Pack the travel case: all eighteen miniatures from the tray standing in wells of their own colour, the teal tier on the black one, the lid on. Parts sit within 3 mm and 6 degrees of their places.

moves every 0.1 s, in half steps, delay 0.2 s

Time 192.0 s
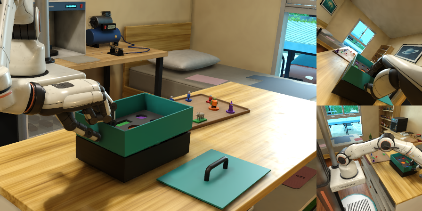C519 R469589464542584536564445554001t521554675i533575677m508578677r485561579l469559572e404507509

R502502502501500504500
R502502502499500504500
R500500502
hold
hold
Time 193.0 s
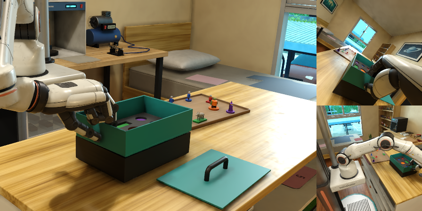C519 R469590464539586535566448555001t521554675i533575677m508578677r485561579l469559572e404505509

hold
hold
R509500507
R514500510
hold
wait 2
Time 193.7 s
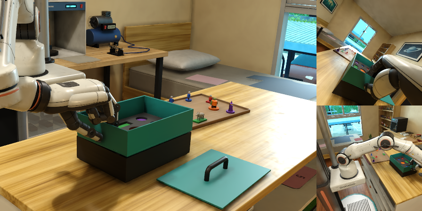C519 R470590465538586534566448555001t521554675i533574677m508578677r485561579l469559572e405505510

R505500509
R504500510
Rt506525491i498492497m500488494
hold
hold
hold
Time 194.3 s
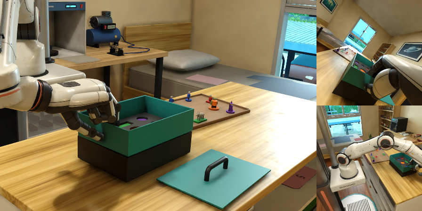C519 R470590465538586534566448555001t520554675i533574677m508578677r485561579l469559572e405504510

hold
hold
hold
R501500504500500500500t503514495i499495498m499493496
Rt500501500i500499500m500499500
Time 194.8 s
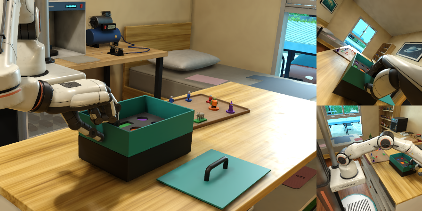C519 R471590465538586535566448555001t521554675i533575677m509578677r485561579l469559572e405504510

Rt500499500i500501500m500501500
Rt500498500i500502500m500501500
R499500504502500500500t500498500i500502500m500502500
Rt500498500i500502500m500502500
R500498502t501492500i500510500m500509500r500499502l500499502
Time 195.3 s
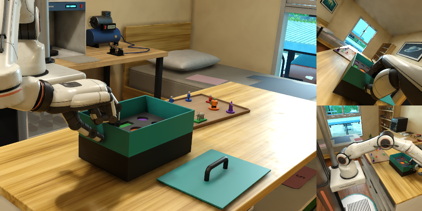C519 R471590466538586534566449555005t521552676i534577678m509580678r485561579l469559572e405504510

Rt501490500i500511500r500497509l501497507
Rt501493501r500498506l501498505
Rt500499501r501496506l501498507
R498490502r501498505l501499506
R498474502r500498505
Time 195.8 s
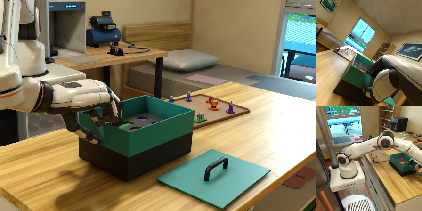C519 R471590466538586535566448555025t522542676i534588678m509589678r485558586l469557578e405505510

R498452502r500500503
R498430502r500501502l500500501
R499426504r500501502
R501430508
R504446524498498502500
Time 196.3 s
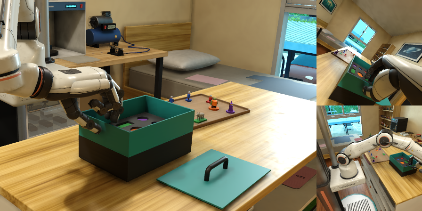C519 R471581466538586535566449555024t521543677i534589678m509589678r486556592l470556584e405500512

R505468548497498505500r500500501
R509486573495496507500
R512500593493496507500
R512508605491496509500
R512512605489494510500
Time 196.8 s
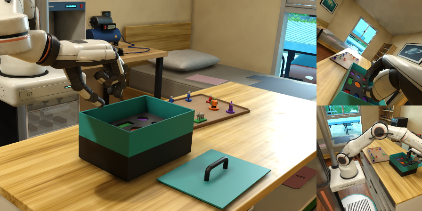C519 R472569475535588533567452557024t521544677i534589678m509589678r486557594l469556584e405486522

R513514607489494510500
R512516605491496507500
R512516603491496507500
R512516605491494509500
R512516603491494509500
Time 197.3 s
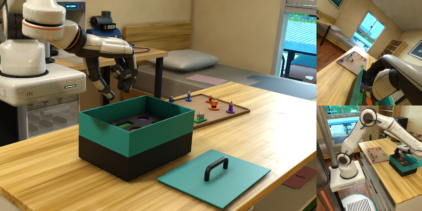C519 R476574503526593525568464563024t521544677i534589678m509589678r486557594l469556584e406470542

R510516604491496507500
R511516608491496507500
R512516605491494507500
R512518603491494507500
R512518603491496507500
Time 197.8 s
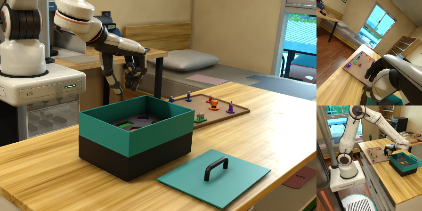C519 R479579532516597517568477569024t521544677i534589678m509589678r486557594l469556584e404460561

R514518603491496507500
R514520605491496505500
R513524595493496505500
R509528586495496505500
R508530568496498503500
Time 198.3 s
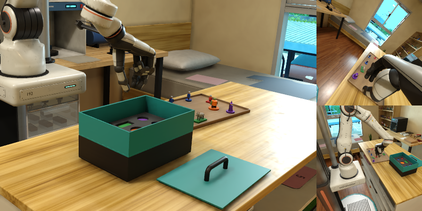C519 R483585560507600508566490574024t521544677i534589678m509589678r486557594l469556584e401456575

R506526542498500500500
R503520520
R501510506502500498500
hold
hold
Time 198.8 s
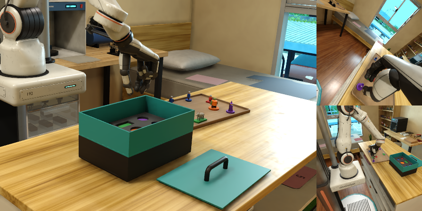C519 R485593575503600503565496576024t521544677i534589678m509589678r486557594l469556584e402456579

hold
R500498498500500500500
R500506500
R503520504
R503534504
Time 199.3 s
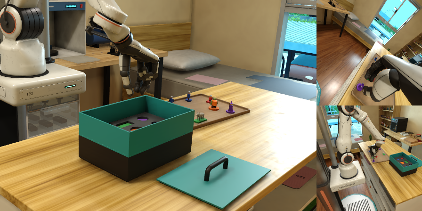C519 R485593575503600503565496576024t521544677i534589678m509589678r486557594l469556584e403456578

R500544500
R498544500
R498534500
R498520498
hold
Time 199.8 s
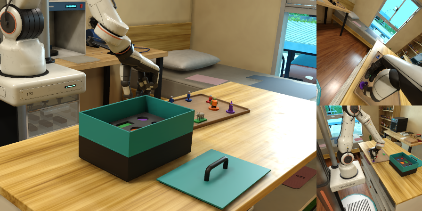C519 R486603576503600503565496576024t521544677i534589678m509589678r486557594l469556584e411459574

hold
R498498500
hold
Rt500505500i500496500m500495500
hold
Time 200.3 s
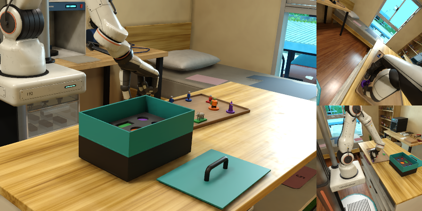C519 R486606576503600503565495576024t521544677i534589678m509589678r486557594l469556584e413460573

Rt500505500m500495500
Rt500505500i500496500m500495500
Rt500504500m500495500
Rt500504500i500496500m500495500
Rt500505500i500496500m500495500
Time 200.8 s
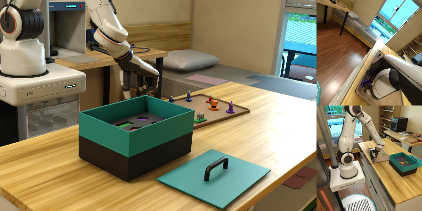C519 R486606576503600503565496576011t522550677i534584678m509582678r486557594l469556584e413460573

Rt499500500i500496501m499500500
Ri500496500
Rt500505498i499499499m500497498
Rt501509497m500494498r500501497l501500498
Rt501508498m500495499r500500496l501501496
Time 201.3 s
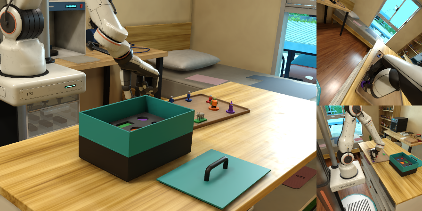C519 R486606576503600503565496576007t521551677i534579678m509580678r486557594l469556584e413460573

R498490500i500498499r500500496
R498474500r500500496l501501496
R499452496r500500496l500501497
R498430488
R494418473500498500500t500507498r500501496l500501497
